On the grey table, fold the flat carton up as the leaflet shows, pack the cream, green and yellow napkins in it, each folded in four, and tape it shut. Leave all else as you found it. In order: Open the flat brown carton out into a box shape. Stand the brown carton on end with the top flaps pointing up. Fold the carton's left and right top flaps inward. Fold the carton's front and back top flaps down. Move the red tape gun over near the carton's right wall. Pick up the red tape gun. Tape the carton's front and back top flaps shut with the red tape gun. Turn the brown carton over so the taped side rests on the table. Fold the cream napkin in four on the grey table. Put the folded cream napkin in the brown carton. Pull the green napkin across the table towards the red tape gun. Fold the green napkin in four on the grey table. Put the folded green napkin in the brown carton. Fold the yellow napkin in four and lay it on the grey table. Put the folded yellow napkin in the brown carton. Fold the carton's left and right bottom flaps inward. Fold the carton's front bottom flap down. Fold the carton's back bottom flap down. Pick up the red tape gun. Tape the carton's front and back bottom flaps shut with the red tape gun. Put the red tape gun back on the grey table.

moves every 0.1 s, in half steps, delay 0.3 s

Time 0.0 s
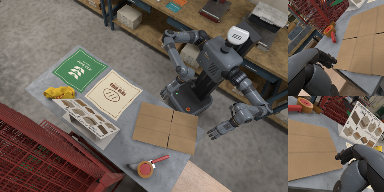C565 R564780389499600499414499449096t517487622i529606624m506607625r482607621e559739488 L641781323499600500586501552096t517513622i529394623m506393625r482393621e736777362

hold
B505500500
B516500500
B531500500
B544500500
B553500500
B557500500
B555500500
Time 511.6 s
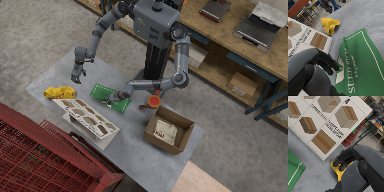C565 R393787422501600501456501410055t517511624i527582625m506582625r484583621e430754528 L460802384501600500600499495056t517490624i527418625m506417625r484417621e567717383

R435488528 L473516528502522501500e458500508
R432490528500496500500 L476518527500520500500e460506509
R432492528500494500500 L476516527500518500500e462508510
R439494526 L477514523500518500500
R450494519501496503500 L480512518500514500500
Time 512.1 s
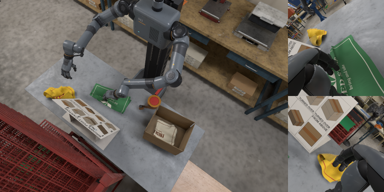C565 R375784429501600501460501408055t517511624i527582625m506582625r484583621e424747531 L453807391500600500597499475056t517490624i527418625m506417625r484417621e555715384

R463496515 L487510515500510500500
R475498512 L492506512500508500500
R485500507500500500500 L495502507
hold
hold
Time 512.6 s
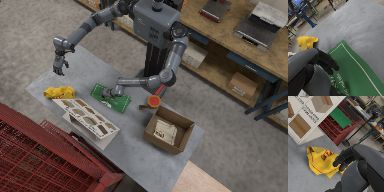C565 R361782435500600501464501407055t517511624i527582625m506582625r484583621e420742530 L448810396501600499592499461056t517490624i527418625m506417625r484417621e547719387

hold
L501516503
L498530506
R500500500 L499538509
L499534509
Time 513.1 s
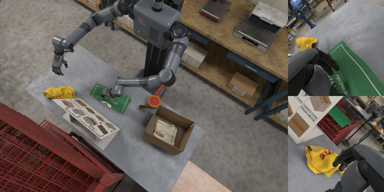C565 R360782435500600501464501407055t517511624i527582625m506582625r484583621e420742529 L448811397501600500592499461056t517490624i527418625m506417625r484417621e547720388

L501522506498500499500
hold
hold
Lm500499500
Li500499500
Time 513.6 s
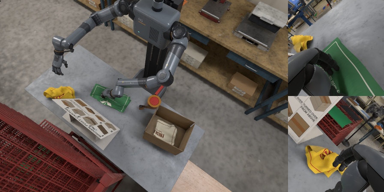C565 R360782435500600501464501407055t517511624i527582625m506582625r484583621e420742529 L447818399501600499592499461055t517490624i527418625m506418625r484417621e545724390

L500504500
L500506500
hold
L501508498
Li500498500r500500501
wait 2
